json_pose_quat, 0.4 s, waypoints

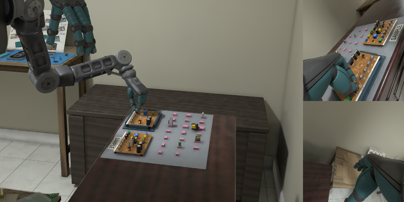R 632 -71 506, 0 0 -100, 100 0 0, 96, tips 15 -12 123, 21 106 124, 4 106 125, -13 107 122. L 183 672 41, 0 0 -100, -100 5 0, 0, tips 15 -36 124, 16 -56 125, 7 -44 63, -10 -42 56. Base. Camera 1262 -611 682, -58 74 -34, 78 62 2
{"right": {"position": [0.632, -0.071, 0.506], "rotation": [0.000, -0.707, -0.707, 0.000], "gripper": 0.096, "thumb": [0.015, -0.012, 0.123], "index": [0.021, 0.106, 0.124], "middle": [0.004, 0.106, 0.125], "ring": [-0.013, 0.107, 0.122]}, "left": {"position": [0.183, 0.672, 0.041], "rotation": [0.001, 0.689, -0.725, -0.001], "gripper": 0.000, "thumb": [0.015, -0.036, 0.124], "index": [0.016, -0.056, 0.125], "middle": [0.007, -0.044, 0.063], "ring": [-0.010, -0.042, 0.056]}, "base": [0.000, 0.000, 0.000]}

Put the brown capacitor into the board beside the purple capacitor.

{"left": {"position": [0.183, 0.672, 0.039], "rotation": [0.002, 0.688, -0.725, -0.001], "thumb": [0.016, -0.043, 0.122], "index": [0.017, -0.048, 0.123]}}
